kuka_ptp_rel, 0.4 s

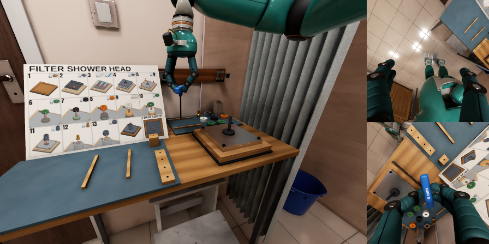R joints 54 84 -25 102 94 -102 17, 435 -400 198, 0 6 -100, 97 24 1, 11, tips 0 -14 145, 12 12 146, -12 15 146. L joints 121 78 -66 115 -53 102 -16, 342 184 388, 0 -7 -100, 4 -100 7, 126, tips 0 75 145, 12 -74 147, -12 -74 147. Torso joints 465. Base. Head -52 22. Camera 165 -73 250, 58 -73 -37, -78 -62 0

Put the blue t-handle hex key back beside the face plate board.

R: PTP_REL {A1 8.45, A2 -7.84, A3 -9.54, A4 -4.42, A5 -2.83, A6 -0.91, A7 -37.54}
R: GRIP(0.0)
L: PTP_REL {A1 0.66, A2 0.11, A3 -1.04, A4 0.02, A5 0.12, A6 -0.44, A7 -0.29}
